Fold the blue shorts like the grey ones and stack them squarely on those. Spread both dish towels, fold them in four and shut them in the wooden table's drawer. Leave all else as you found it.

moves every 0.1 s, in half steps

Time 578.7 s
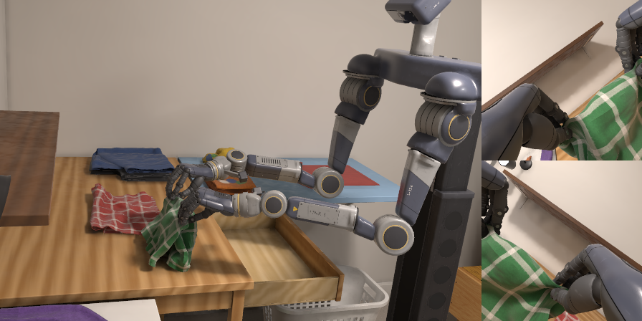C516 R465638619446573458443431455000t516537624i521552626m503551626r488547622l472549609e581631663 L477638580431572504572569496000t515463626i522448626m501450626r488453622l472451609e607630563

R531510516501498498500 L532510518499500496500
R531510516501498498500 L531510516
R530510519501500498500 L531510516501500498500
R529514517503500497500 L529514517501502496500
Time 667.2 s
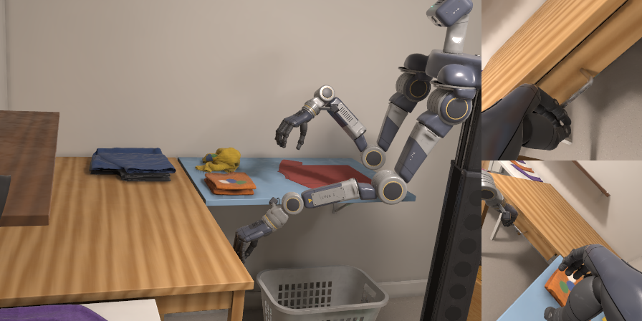C516 R557622741485598490419482444060t515509624i521584625m504584625r487585622l472587609e637629752 L518693643488599498598512519000t516457624i521447625m504454623r488451621l472447609e626625648

L486498495
L488498495
hold
hold
hold
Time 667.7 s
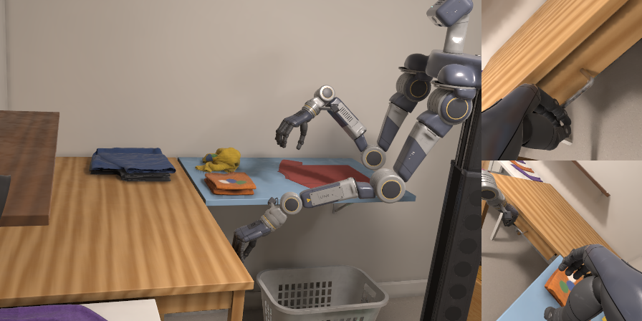C516 R557622741485598490419482444060t515509624i521584625m504584625r487585622l472587609e637629752 L517693643488599498597512519000t516458624i521447625m504455623r488452620l472447609e624625648

Rt500492500i500508500m500508500r500508500l501504499 L507496502t500502500i500498501m499490504r499493503l499496501
Rt500484500i500516500m500517500r500516500l500514495 L522496506t499523503i501478504m498474507r498475505l496481503
R502498499t500481499i500520499m500519500r500519500l500515494 L534498510t500545502i502460502m497449504r498454503l497459498
Rt500486498m500514500r500513500l499512494 L538494510t500550498i499455498m498449500r498456499l501457492
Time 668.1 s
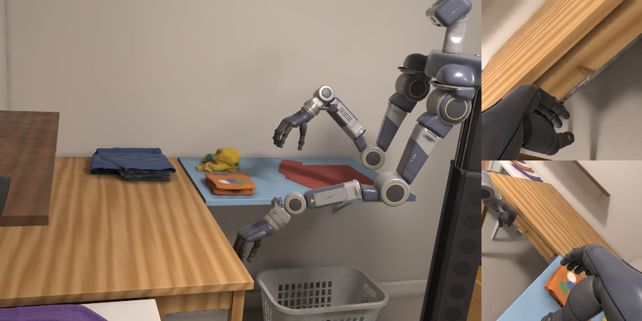C516 R556622740486598490419482444084t515498625i521596625m504596625r487596622l472596607e637629752 L520692644488599498598512519018t515470626i522434628m503440628r487437625l469435612e630627649

Rr500507500 L538482509499504502500i499469495m500457496r501466497
L536468505499508504500m502468493r502478495l503488494
L547472504500510500500m503479493r503481494l501494497
L551472505500510500500m502495498r501494498l500494497
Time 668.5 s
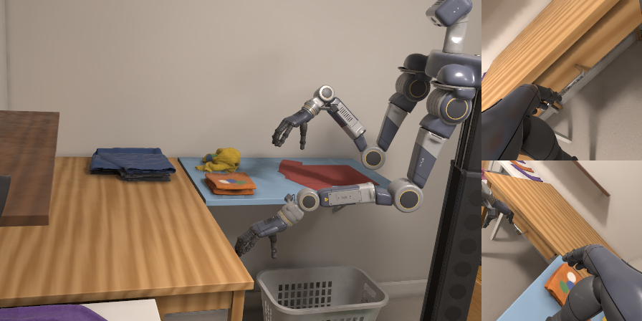C516 R556622741486598490419482444096t515488623i521606624m504606625r487607622l472601604e637629752 L530688645487599498598513514096t515512623i522395624m504387623r488391621l472400605e641631649

L553470506501510502500m500505502r500501500
L551470505501510502500m500508503r499505502
L539466500500510500500m500506502
L528460495500512500500m500503501
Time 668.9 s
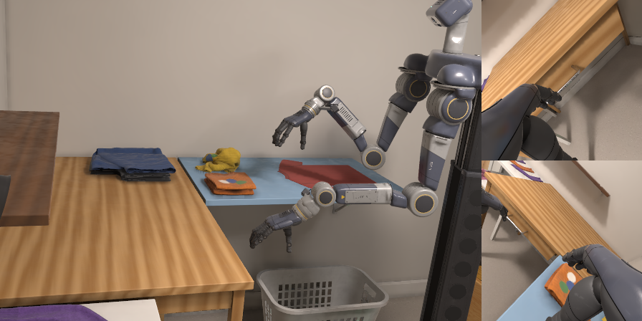C516 R557621740485598490419482444096t515488623i521606624m504606625r487607622l472601604e637629752 L541681646485599499599515507096t515513623i522395624m504392625r488392621l472396602e652634649

L525456491501512502500r500501500
L525456491501512502500
L525456491501514502500
L525454491501514502500
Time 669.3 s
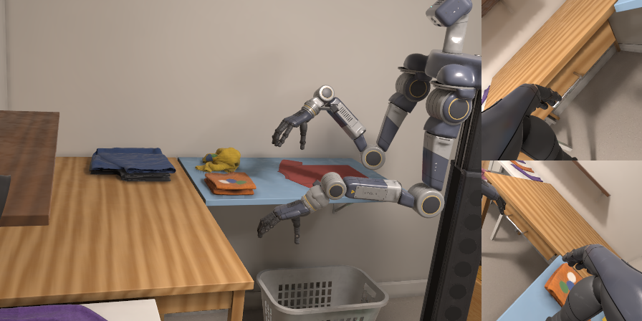C516 R556622740485598490419482444096t515488623i521606624m504606625r487607622l472601604e637629752 L546671644484599501599516497096t515513623i522395624m504394625r488393622l472396602e656634650

L525456491501512502500
L525456491501512502500
L525456491500512500500
L525456491500512500500
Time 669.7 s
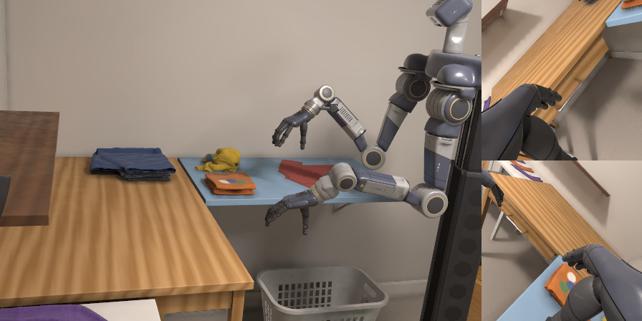C516 R556622740485598490419482444096t515488623i521606624m504606625r487607622l472601604e637629752 L551661643483598502598517487096t516513623i522395624m504394625r488393621l472396602e658634650

L525456491501512502500
L525456491501512502500
L525456491501512502500
L525456491501512502500
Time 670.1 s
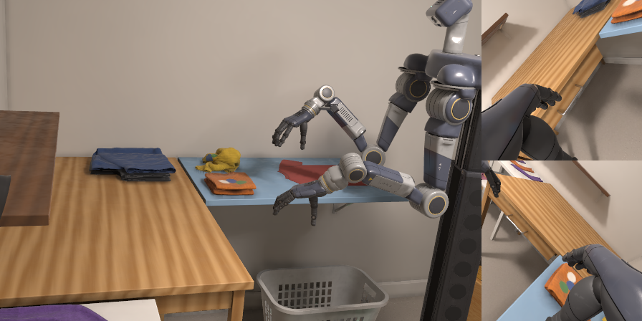C516 R556622740485598490419482444096t515488623i521606624m504606625r487607622l472601604e637629752 L556652641481598504596519478096t516513623i522395624m504394625r488393621l472396602e659634650

L525456491501512502500
L523456492501514502500
L525456491501514502500
L523460492500512500500
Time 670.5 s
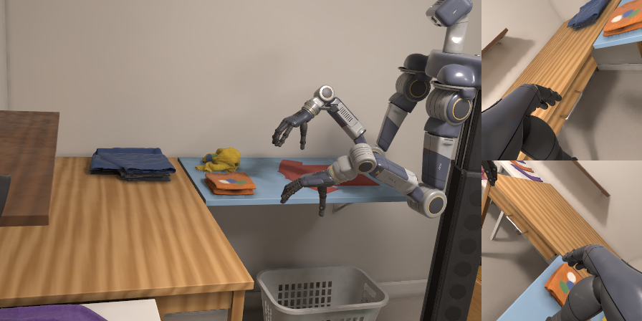C516 R556622740485598490419482444096t515488623i521606624m504606625r487607622l472601604e637629752 L561642639480598506593521469096t516513623i522395624m504394625r488393621l472396602e657634650

L515474496
hold
hold
hold
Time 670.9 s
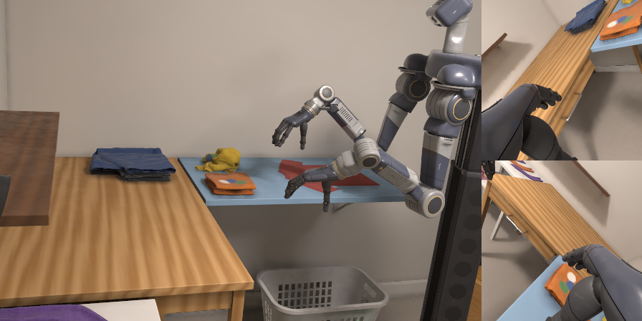C516 R556622740485598490419482444096t515488623i521606624m504606625r487607622l472601604e637629752 L563639638481598507592520466096t516513623i522395624m504394625r488393621l472396602e655634649

hold
hold
hold
hold
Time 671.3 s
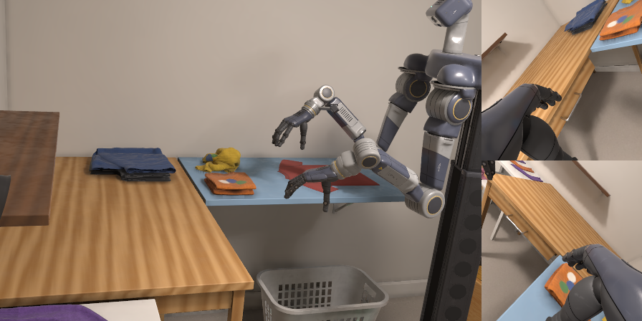C516 R556622740485598490419482444096t515488623i521606624m504606625r487607622l472601604e637629752 L563639638481598507592520466096t516513623i522395624m504394625r488393621l472396602e655634649

hold
hold
hold
hold
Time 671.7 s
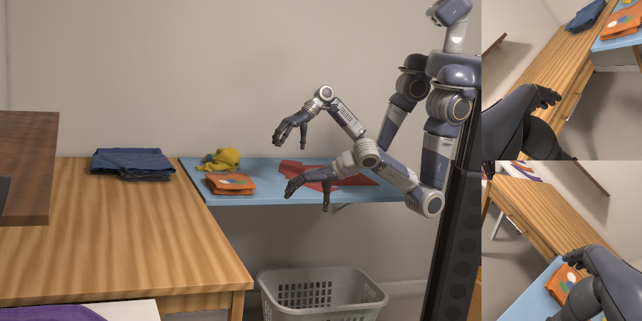C516 R556622740485598490419482444096t515488623i521606624m504606625r487607622l472601604e637629752 L563639638481598507592520466096t516513623i522395624m504394625r488393621l472396602e655634649

done
